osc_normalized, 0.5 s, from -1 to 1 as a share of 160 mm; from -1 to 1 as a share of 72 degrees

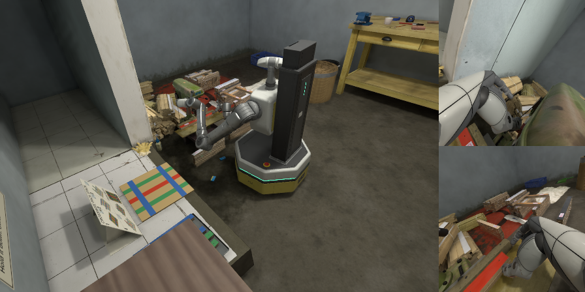R 687 -119 58, 73 26 -64, 31 -95 -3, 30, tips 13 18 134, 17 83 136, 6 47 80, -11 44 71. L 787 158 249, 66 -64 -40, -69 -72 1, 30, tips 13 -19 134, 16 -83 136, 7 -47 80, -10 -44 71. Base. Camera -685 1290 1159, 55 -57 -61, -75 -66 -5

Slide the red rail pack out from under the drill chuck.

[0.000, 0.000, 0.000, 0.000, 0.000, 0.000, 0.64, -0.001, 0.030, 0.000, -0.005, -0.043, 0.000, 0.000, 0.000, 0.000, 0.000, 0.000, 0.000, -0.181, 0.243, -0.045, 0.041, 0.053, 0.141, 0.50, -0.003, -0.021, 0.006, -0.001, 0.008, 0.005, 0.000, 0.000, 0.002, 0.000, 0.000, 0.002, 0.000, 0.000, 0.000]
